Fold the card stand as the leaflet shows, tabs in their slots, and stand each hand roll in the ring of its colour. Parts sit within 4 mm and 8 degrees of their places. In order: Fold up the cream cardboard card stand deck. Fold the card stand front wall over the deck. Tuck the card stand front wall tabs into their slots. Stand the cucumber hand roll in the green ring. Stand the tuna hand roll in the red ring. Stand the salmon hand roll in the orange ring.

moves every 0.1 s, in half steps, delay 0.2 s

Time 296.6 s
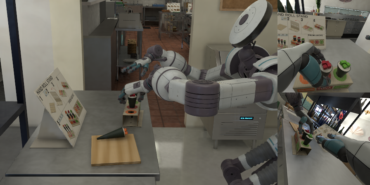C518 R503627700472591468441458431058t589608607i547680616m508694621e625642770 L497629629491580559599502511064t522484653i530400655m506400655e562577487

L500470450483518513500i500502500m500501500
L498502458477526517500t500494499i500504499m500502499
L496508462475528517500t500499500i500501500m500501500
L498508462475526519500t500498500i500503500m500502500
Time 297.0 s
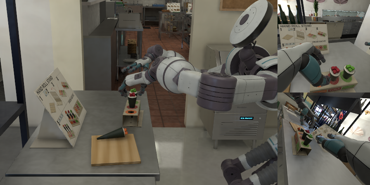C518 R504627700472591468441458431058t589608607i547680616m508694621e625642770 L498619617491585553600510502054t522479653i530405655m506405655e570571480

L500506462475526519500t500502500i500499500m500500501
L500508462475526519500e525484479
L498508462475528519500m500499500e525482481
L498510462475528519500e525484481
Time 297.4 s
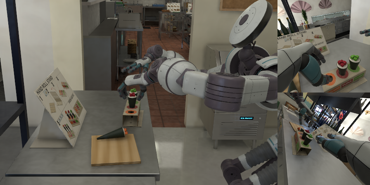C518 R504626700472591468441458431058t589608607i547680616m508694621e625642770 L498621609488592538596521480050t522477653i530407654m506406655e575569475

L500510462475526519500
L500510460475526519500
L500510460475526517500
L500510462475526517500
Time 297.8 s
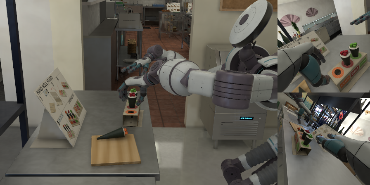C518 R504627700472591468441458431058t589608607i547680616m508694621e625642770 L497623600481595524586528458052t522478653i530406654m506406655e580567471

L500510462477526519500
L502510462477526519500
L500510460475526519500e527484483
L500510462475526519500e525486485
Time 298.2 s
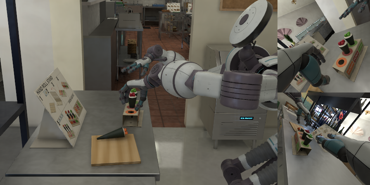C518 R504627700472591468441458431058t589608607i547680616m508694621e625642770 L497626592471595512572530437052t522478653i530406654m506406655e585566467

L500510462475526519500e523506483
L500512460475526517500e523520479
L500514458475526517500
L500514460475528519500e525514481
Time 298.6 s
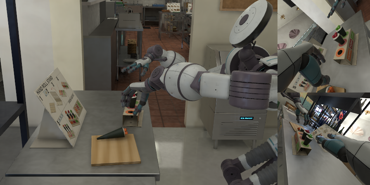C518 R504626700472591468441458431058t589608607i547680616m508694621e625642770 L497627583460591501555525420052t522478653i530406654m506406655e591566464

L502518462475528519500e525524479
L502528460475526517500
L500536458475526519500
L500546458475526519500
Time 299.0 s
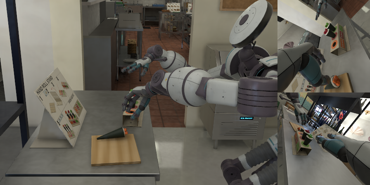C518 R504626700472591468441458431058t589608607i547680616m508694621e625642770 L497631575447585494535516408052t522478653i530406654m506406655e596570460

L502554460475526519500
L501544468481520515500
L501524484490510508500
hold
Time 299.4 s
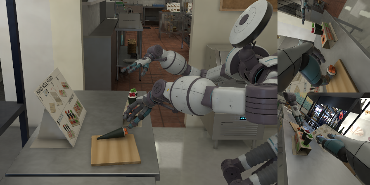C518 R504627700472591468441458431058t589608607i547680616m508694621e625642770 L496640566435576491516502401052t522478653i530406654m506406655e600574456

hold
hold
hold
L500500498
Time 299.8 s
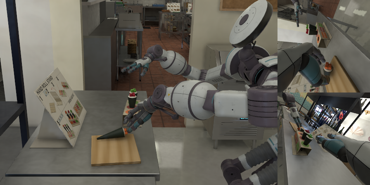C518 R504627700472591468441458431058t589608607i547680616m508694621e625642770 L496641565433574491514500401052t522478653i530406654m506406655e600574456

L500498498
hold
hold
hold
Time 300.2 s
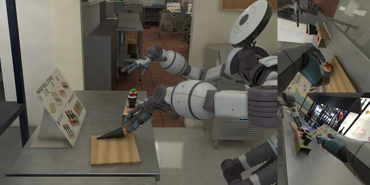C518 R504627700472591468441458431058t589608607i547680616m508694621e625642770 L496641565434574491514500401052t522478653i530406654m506406655e601574456

L485512519500486498500
L468522535500474500500
L457536530500478500500e438516535
L456544506e459512524
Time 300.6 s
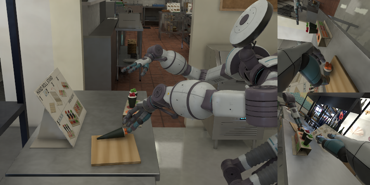C518 R504626700472591469441458431058t589608607i547680616m508694621e625642770 L493643568435575485522500403052t522478653i530406654m506406655e595575459

L462544492500496502500
L470536489
L484520495
hold
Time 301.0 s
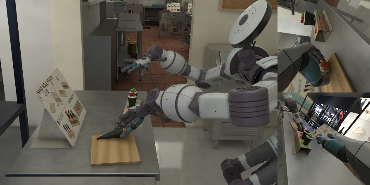C518 R504626700472591469441458431058t589608607i547680616m508694621e625642770 L485652568436574481528500404052t522478653i530406654m506406655e588578463

hold
Lt500498500i500501500m500502500
Lt500495500i500504500m500505500
hold
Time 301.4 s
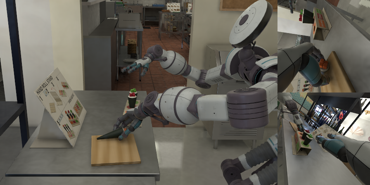C518 R504626700472591468441458431058t589608607i547680616m508694621e625642770 L485652568435574481527500404052t522478653i530406654m506406655e588578463

Lt500496500i500504500m500505500
Lt500497500i500504500m500505500
Lt500497500i500504500m500505500
Lt499497500i500499500m500505500
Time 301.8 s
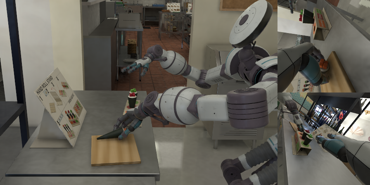C518 R504626700472591468441458431058t589608607i547680616m508694621e625642770 L485652568435574482527500404042t522473653i529409654m506412655e588578463

Lt499501500m499500500
Lt500498500i500502500m500501500
Lt501495499i500505500m500502499
Lt501492498i500507499
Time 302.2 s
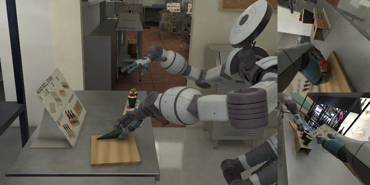C518 R504626700472591468441458431058t589608607i547680616m508694621e625642770 L485652568435574482527500404041t521473653i529409654m506414655e588579463

Lt500493499m500503499
Lt499493499i501506499m500505499
Lm500506498
hold
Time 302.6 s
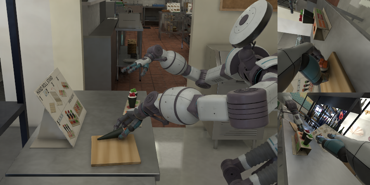C518 R504627700472591468441458431058t589608607i547680616m508694621e625642770 L485652568435574482527500404035t522469652i529412654m506414655e588579463

hold
L502466500
L506430502500500498500
L510406510506496494500e512454499
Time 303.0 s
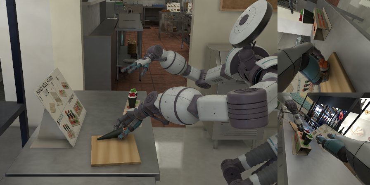C518 R503627700472591468441458431058t589608607i547680616m508694621e625642770 L485651568436574482528500404034t522469653i530414654m506415654e589578463

L511412519512488491500t499493499m500506499e506458502
L507434526519482487500t499494499m500505499
L505460530523478483500t499496499i500501500
L501472532525476483500m501504499
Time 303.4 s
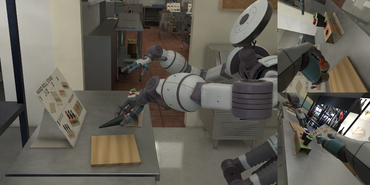C518 R504626700472591468441458431058t589608607i547680616m508694621e625642770 L487634571441579484534506406033t522469653i530415654m505416655e590570463

L503472532525476483500t499494499
L505472532527476483500t499493499i499502500
L505472530527476483500t499492499i499503500m500505499
L505474530525478483500e487492511
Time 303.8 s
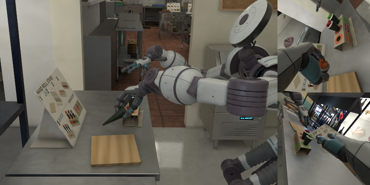C518 R503627700472591468441458431058t589608607i547680616m508694621e625642770 L488628578454588490551517416034t522469653i530414654m506416655e587570466

L505476530525478483500t499492498i500504499m500507498
L505474530525476485500
L505474530527476483500
L505476530525478483500
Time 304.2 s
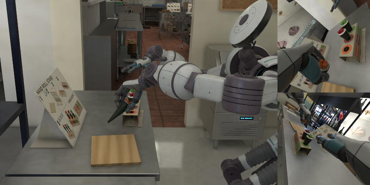C518 R503627700472591468441458431058t589608607i547680616m508694621e625642770 L489623585466594500567524430033t522469653i529416654m506416655e584569468

L503476530525478483500
L505476530525476483500
L505474528527476483500e489494512
L507476530527476483500
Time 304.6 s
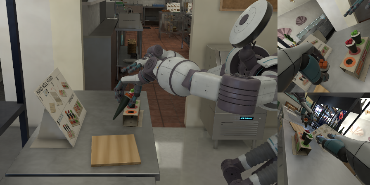C518 R503627700472591469441458431058t589608607i547680616m508694621e625642770 L491618591477596513580526447032t522469653i530416654m506417655e581569470

L505476530525476483500
L505476530525476483500
L505476528525478483500
L507478528525478483500
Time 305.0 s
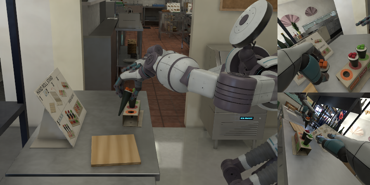C518 R504626700472591468441458431058t589608607i547680616m508694621e625642770 L492613598485595528591524466032t522469653i530416654m506417655e579569472

L507480528525476483500
L507484530525476483500
L507492530525476483500e488504509
L507506530527476483500e488510509
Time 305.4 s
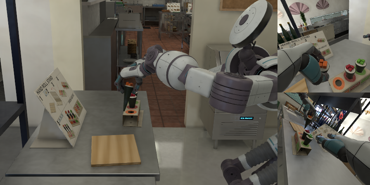C518 R504626700472591469441458431058t589608607i547680616m508694621e625642770 L493609605491590542598517486032t522469653i530416654m506417655e576570474

L507518528527476483500
L507532528525478483500
L507530528523478485500
L505524518514486491500
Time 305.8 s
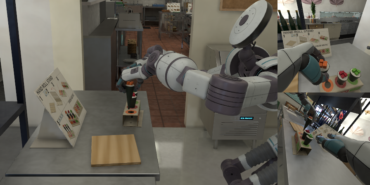C518 R503626700472591468441458431058t589608607i547680616m508694621e625642770 L495611611493582557600506505032t522469653i530416654m506417655e573573476

hold
hold
L500498500500500500500
L502502500
L504518508496500504500
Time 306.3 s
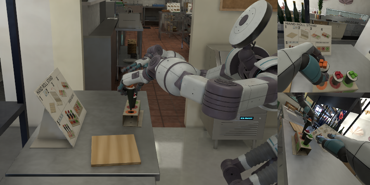C518 R504626700472591468441458431058t589608607i547680616m508694621e625642770 L495614614492578562599501511032t522469653i530416654m506417655e572576477

L507538512492500506500e487508511
L505556512e488518509
L502560504498500502500e494524504
L500562500
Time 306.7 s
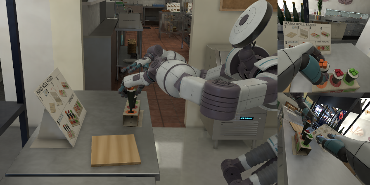C518 R504626700472591468441458431058t589608607i547680616m508694621e625642770 L496621616490580559599504511032t522469653i530416654m506417655e570578479

L500552498
L502540500
L500526500
L500512500
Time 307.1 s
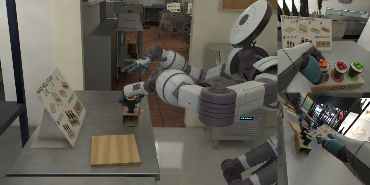C518 R503627700472591468441458431058t589608607i547680616m508694621e625642770 L496632616490580559599504511032t522469653i530416654m506417655e569584479

L500504500
hold
hold
Lt500496499i500501500m500503499
Lt500501500i500499500m500500501
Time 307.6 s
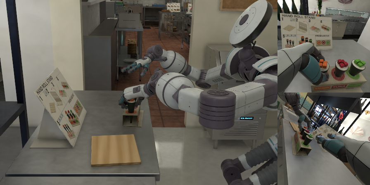C518 R504627700472591468441458431058t589608607i547680616m508694621e625642770 L496633616490580559599504511033t522470653i530415654m506417655e569585479

Lm500499500
Li500499500m500499500
Lt500501500i500499500m500499499
Li500499500m500499500
Lt500505500i500495500m500495500
Lt500510500i500491500m500489499
Lt500512500i500488500m500487499
Lt500509500i500490500m500490499
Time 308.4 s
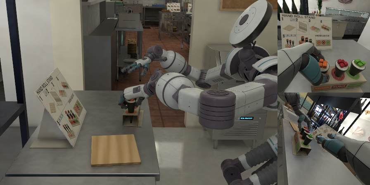C518 R504627700472591468441458431058t589608607i547680616m508694621e625642770 L496633616490580559599504511045t521475653i530410654m505410655e569585479

Lm500495500
hold
hold
hold
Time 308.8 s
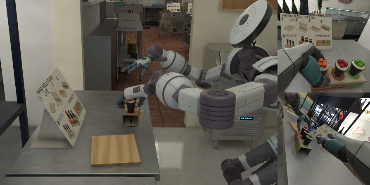C518 R504627700472591468441458431058t589608607i547680616m508694621e625642770 L496633616490580559599504511063t521484653i530400654m505400654e569585479

L503484488
L505456470e525468477
L508432454
L510424450
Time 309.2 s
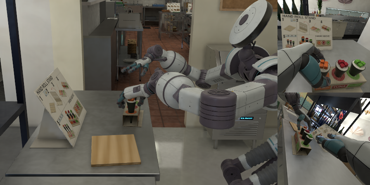C518 R503627700472591468441458431058t589608607i547680616m508694621e625642770 L496630613490580559599504511064t521484653i530400654m505400654e571583476

L520426453
L534424455e548464462
L548422460e552464464
L558420462e554470464
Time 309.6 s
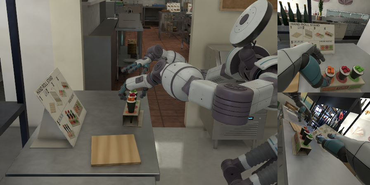C518 R503627700472591468441458431058t589608607i547680616m508694621e625642770 L501614604490580559599504511064t521484653i530400654m505400654e581576469

L549436472e543476472
L527470485e523486487
Le504492500
hold
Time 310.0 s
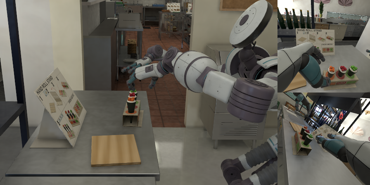C518 R504626700472591468441458431058t589608607i547680616m508694621e625642770 L510602598489580559599505512064t521484653i530400654m505400654e590571463

hold
hold
hold
hold
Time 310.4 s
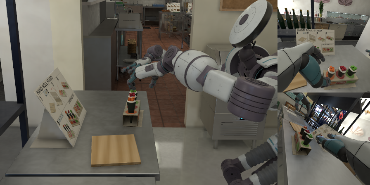C518 R503627700472591468441458431058t589608607i547680616m508694621e625642770 L510602598490580559599504511064t521484653i530400654m505400654e589571463

hold
hold
hold
hold
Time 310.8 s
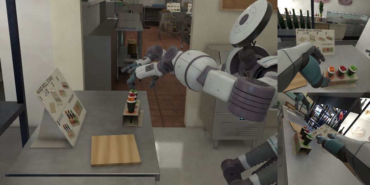C518 R503627700472591468441458431058t589608607i547680616m508694621e625642770 L510602598490580559599504511064t521484653i530400654m505400654e589571463

hold
hold
hold
hold
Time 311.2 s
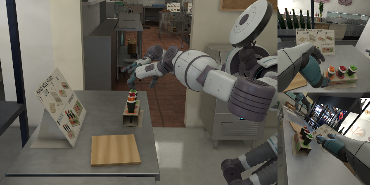C518 R504626700472591468441458431058t589608607i547680616m508694621e625642770 L510602598490580559599504511064t521484653i530400654m505400654e589571463

done
